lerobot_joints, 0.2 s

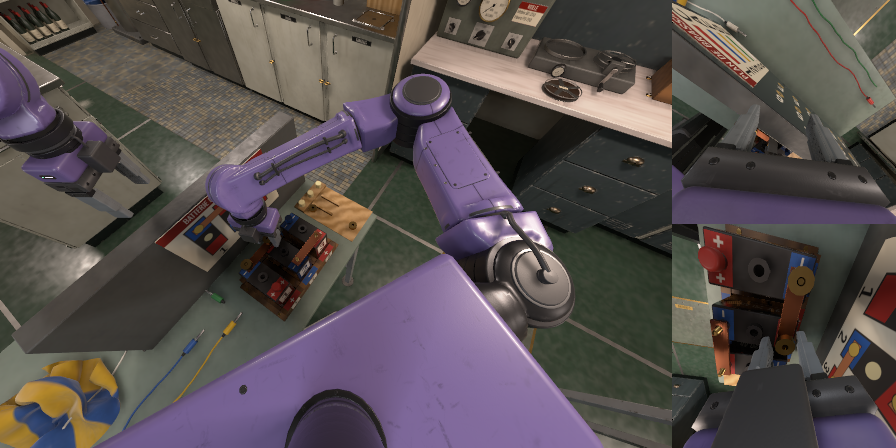R joints 98 19 78 107 -57 -95 -25, 395 15 146, 0 0 -100, 63 78 0, 36. L joints 117 46 80 97 -30 -120 -27, 502 198 323, 0 0 -100, 88 -48 0, 66. Torso joints 818. Base. Head -27 62. Camera 107 -30 665, 42 -22 -88, -46 -89 0
{"right_j1.pos": 98.0, "right_j2.pos": 18.6, "right_j3.pos": 78.0, "right_j4.pos": 107.3, "right_j5.pos": -56.9, "right_j6.pos": -94.5, "right_j7.pos": -25.3, "right_grip.pos": 38, "left_j1.pos": 117.1, "left_j2.pos": 46.4, "left_j3.pos": 79.9, "left_j4.pos": 97.4, "left_j5.pos": -29.8, "left_j6.pos": -119.8, "left_j7.pos": -27.2, "left_grip.pos": 70, "t1.pos": 818.3, "forward.pos": 0.0, "left.pos": 0.0, "turn_left.pos": 0.0, "pan.pos": -27.5, "tilt.pos": 61.9}

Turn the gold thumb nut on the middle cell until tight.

{"right_j1.pos": 92.8, "right_j2.pos": 19.5, "right_j3.pos": 82.9, "right_j4.pos": 107.3, "right_j5.pos": -58.2, "right_j6.pos": -100.7, "right_j7.pos": -58.4, "right_grip.pos": 38, "left_j1.pos": 117.2, "left_j2.pos": 46.4, "left_j3.pos": 79.8, "left_j4.pos": 97.3, "left_j5.pos": -29.6, "left_j6.pos": -119.9, "left_j7.pos": -27.2, "left_grip.pos": 70, "t1.pos": 817.3, "forward.pos": 0.0, "left.pos": 0.0, "turn_left.pos": 0.0, "pan.pos": -27.5, "tilt.pos": 61.9}
